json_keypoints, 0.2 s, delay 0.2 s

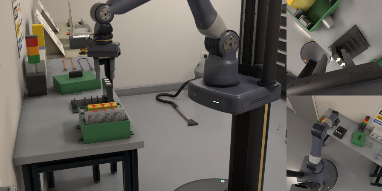R 558 -112 135, 0 0 -100, 68 -73 1, 44. Base. Camera 1221 1017 493, -56 -76 -32, -80 60 -2
{"arm": {"points": [557.9, -111.5, 255.3, 536.6, -88.9, 135.1, 580.1, -135.3, 135.5]}, "base": [0.0, 0.0, 0.000]}

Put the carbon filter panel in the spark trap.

{"arm": {"points": [528.1, -153.4, 254.0, 501.1, -137.6, 133.9, 556.2, -169.3, 134.2]}, "base": [-0.1, 0.0, 0.000]}
